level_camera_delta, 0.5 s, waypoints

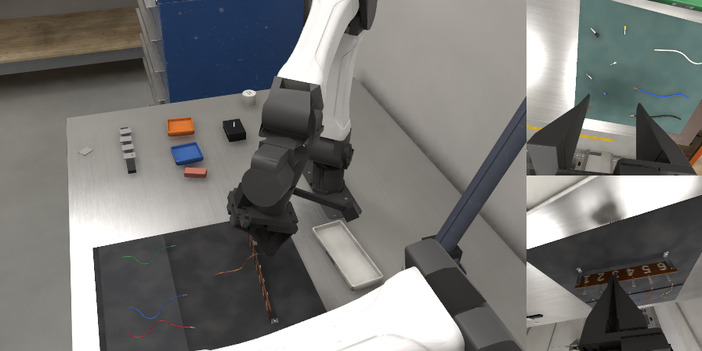R 16 643 630, -34 94 -8, 21 -1 -98, 1. L -22 592 198, 7 100 5, 28 3 -96, 75. Camera 697, 0 61 79, 100 0 0

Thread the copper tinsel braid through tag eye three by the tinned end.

R522524506501501494499 L500500500
